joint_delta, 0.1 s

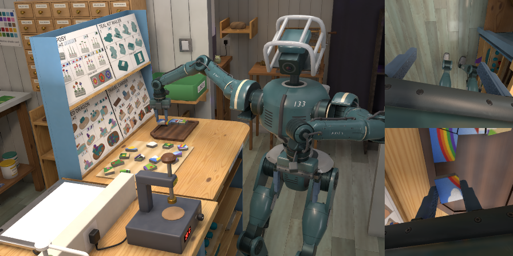R joints 46 123 -102 60 140 -65 77, -16 -773 70, 0 0 -100, -43 90 1, 41. L joints 108 36 -95 77 103 -98 41, 537 215 211, 0 0 -100, 0 -100 0, 110. Torso joints 377. Base. Camera 1554 583 886, -74 -54 -39, -57 82 -5

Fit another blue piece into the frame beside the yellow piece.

R538487466463499496541498 L500500500499500500500500 B500500500
